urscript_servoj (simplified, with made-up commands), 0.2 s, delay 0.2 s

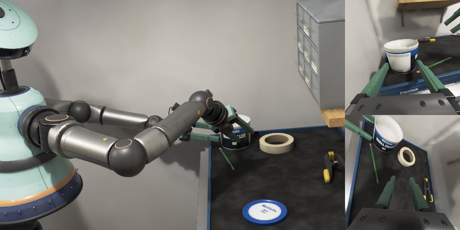R joints 83 89 -75 101 83 -52 146, 522 -477 971, 73 4 -69, 52 -68 51, 38. L joints 69 -15 -88 40 124 2 128, 611 -270 892, 57 -80 -16, -81 -58 0, 80. Torso joints 261. Camera -480 -1430 1580, 57 74 -35, 75 -65 -12
right: servoj([1.4486, 1.5504, -1.3129, 1.7622, 1.4492, -0.9012, 2.5549])
right: rq_move(133)
left: servoj([1.2068, -0.2667, -1.5432, 0.6920, 2.1665, 0.0416, 2.2257])
left: rq_move(0)
set_torso([0.261])

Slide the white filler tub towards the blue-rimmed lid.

right: servoj([1.5047, 1.2414, -1.3116, 1.4753, 1.5478, -0.9871, 2.6810])
left: servoj([1.1987, -0.2671, -1.5290, 0.6901, 2.1549, 0.0367, 2.2200])
set_torso([0.262])
